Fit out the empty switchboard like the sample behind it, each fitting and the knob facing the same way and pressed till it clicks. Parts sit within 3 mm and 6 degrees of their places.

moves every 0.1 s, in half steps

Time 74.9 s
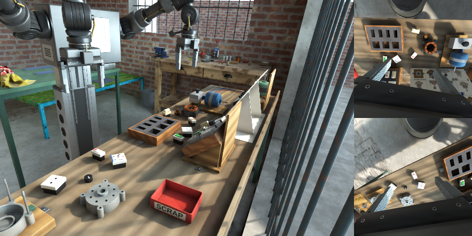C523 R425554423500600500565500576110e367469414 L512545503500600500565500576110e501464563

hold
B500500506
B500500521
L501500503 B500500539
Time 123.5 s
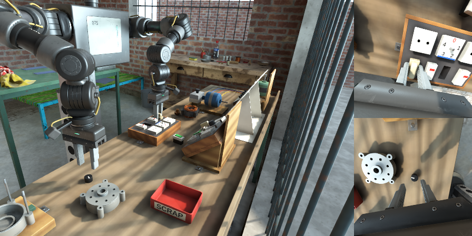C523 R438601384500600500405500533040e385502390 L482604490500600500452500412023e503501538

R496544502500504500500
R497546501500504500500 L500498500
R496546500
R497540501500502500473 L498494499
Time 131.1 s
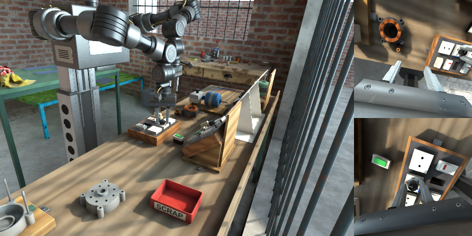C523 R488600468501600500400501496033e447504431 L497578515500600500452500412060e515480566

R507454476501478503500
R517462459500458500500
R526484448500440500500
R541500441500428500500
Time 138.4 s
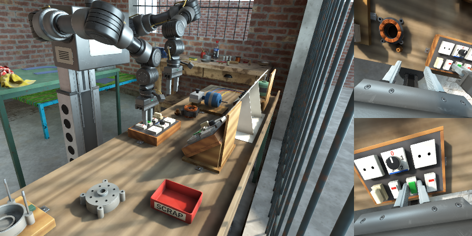C523 R471604471500600500452500412023e444502427 L497579515500600500452500412060e515480566

hold
hold
hold
R499500502
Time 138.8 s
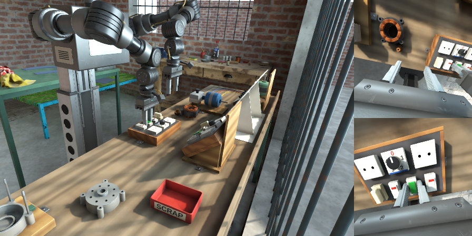C523 R471604471500600500452500412023e444502427 L497578515500600500452500412060e515480566

R499496502
hold
hold
hold
R499498502500500500500
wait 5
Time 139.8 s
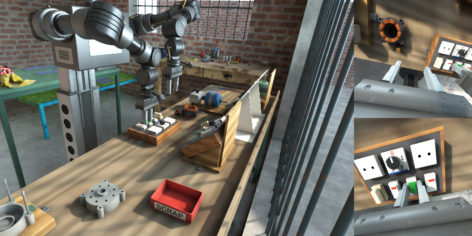C523 R471604471501600500452500412023e444502427 L497578515500600500452500412060e515480566

hold
hold
R499500502500500500510
R499500502500500500509
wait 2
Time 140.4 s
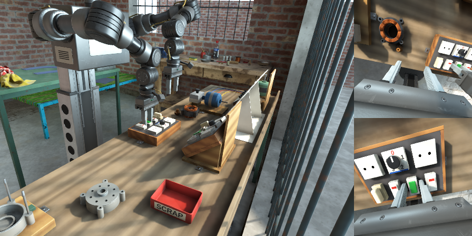C523 R471604471501600500452500412032e444502428 L497578515500600500452500412060e515480566

R501494498
R499472497
R498448496
R493434489
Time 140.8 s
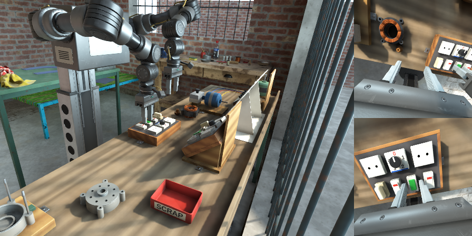C523 R471599471501600500452500412032e443498427 L497579515500600500452500412060e515480566

R485430473
R474432453
R470434441502500501528
R471442446
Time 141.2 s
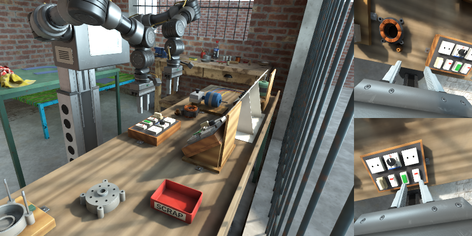C523 R467585462501600500452500412033e434488419 L497579515500600500452500412060e515480566

R481454466e462460478
R491472483
R498490496499500502500
R500500500
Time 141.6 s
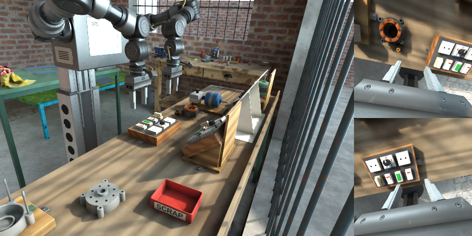C523 R464578458500600500452500412060e429482416 L497578515500600500452500412060e515480566

hold
hold
hold
hold
